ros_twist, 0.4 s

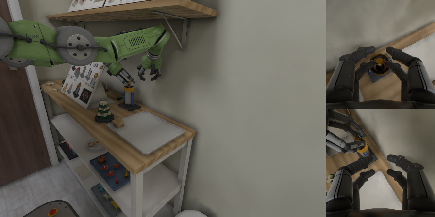R 634 -125 221, 39 54 -75, 81 -58 0, 27, tips 18 -21 146, 18 22 147, -18 22 147, -18 -21 147. L 636 11 156, 58 -39 -72, -56 -83 0, 21, tips 18 19 147, 18 -18 146, -18 -19 146, -18 19 146. Base. Camera 19 -691 403, 74 54 -40, 61 -79 7

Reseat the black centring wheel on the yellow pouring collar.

right_twist: {linear: {x: 0.000, y: 0.000, z: 0.000}, angular: {x: 0.00, y: 0.00, z: 0.00}}
right_gripper: {position: 0.027}
right_thumb: {thumb_x: 0.000, thumb_y: 0.000, thumb_z: 0.000}
right_index: {index_x: 0.000, index_y: 0.000, index_z: 0.000}
right_middle: {middle_x: 0.000, middle_y: 0.000, middle_z: 0.000}
right_ring: {ring_x: 0.000, ring_y: 0.000, ring_z: 0.000}
left_twist: {linear: {x: 0.001, y: 0.002, z: 0.030}, angular: {x: 0.00, y: 0.00, z: 0.00}}
left_gripper: {position: 0.029}
left_thumb: {thumb_x: 0.000, thumb_y: 0.012, thumb_z: 0.000}
left_index: {index_x: 0.000, index_y: -0.013, index_z: 0.001}
left_middle: {middle_x: 0.000, middle_y: -0.014, middle_z: 0.001}
left_ring: {ring_x: 0.000, ring_y: 0.009, ring_z: -0.001}
cmd_vel: {linear: {x: 0.000, y: 0.000}, angular: {z: 0.000}}
